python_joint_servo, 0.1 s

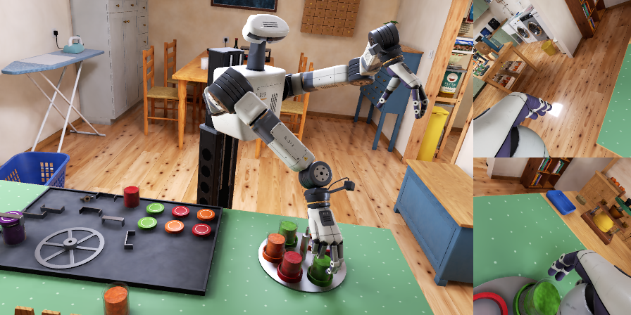R joints -60 140 27 86 73 -42 90, 652 -401 74, 0 0 -100, 83 -56 0, 68, tips 15 5 125, 24 88 125, 6 88 125, -10 41 63, -21 39 58. L joints 110 6 -71 65 68 -98 54, 630 -19 414, 0 0 -100, -100 0 0, 96, tips 15 12 123, 21 -106 124, 4 -106 125, -13 -107 122, -28 -104 102. Torso joints 615. Base. Camera 920 -1146 684, -57 71 -42, 75 65 9
right.servo_j([-1.043, 2.437, 0.465, 1.508, 1.278, -0.725, 1.579])
right.gripper.move(0.068)
right.move_thumb(0.015, 0.005, 0.125)
right.move_index(0.024, 0.088, 0.125)
right.move_middle(0.006, 0.088, 0.125)
right.move_ring(-0.010, 0.041, 0.063)
right.move_little(-0.021, 0.039, 0.058)
left.servo_j([1.927, 0.109, -1.237, 1.132, 1.180, -1.709, 0.948])
left.gripper.move(0.096)
left.move_thumb(0.015, 0.012, 0.123)
left.move_index(0.021, -0.106, 0.124)
left.move_middle(0.004, -0.106, 0.125)
left.move_ring(-0.013, -0.107, 0.122)
left.move_little(-0.028, -0.104, 0.102)
torso.move(0.615)
base.move(0.000, 0.000, 0.000)

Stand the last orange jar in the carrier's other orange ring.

right.servo_j([-0.938, 2.412, 0.470, 1.533, 1.367, -0.782, 1.470])
right.move_ring(-0.010, 0.041, 0.065)
right.move_little(-0.021, 0.039, 0.059)
left.servo_j([1.927, 0.110, -1.237, 1.134, 1.180, -1.709, 0.949])
